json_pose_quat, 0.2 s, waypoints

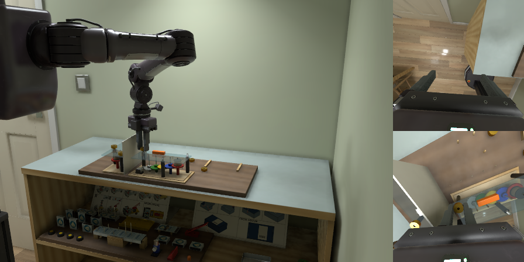R 456 -212 108, 0 1 -100, -31 -95 -1, 23. L 480 421 289, 0 0 -100, 0 -100 0, 110. Base. Camera -648 -799 497, 92 31 -25, 32 -95 0
{"right": {"position": [0.456, -0.212, 0.108], "rotation": [0.003, -0.988, 0.157, 0.000], "gripper": 0.023}, "left": {"position": [0.480, 0.421, 0.289], "rotation": [0.000, 1.000, 0.000, -0.001], "gripper": 0.110}, "base": [0.000, 0.000, 0.000]}

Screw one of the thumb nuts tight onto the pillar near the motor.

{"right": {"position": [0.456, -0.212, 0.107], "rotation": [0.001, -0.924, 0.384, 0.004], "gripper": 0.020}, "left": {"position": [0.481, 0.421, 0.290], "rotation": [-0.001, 1.000, 0.000, -0.001]}}
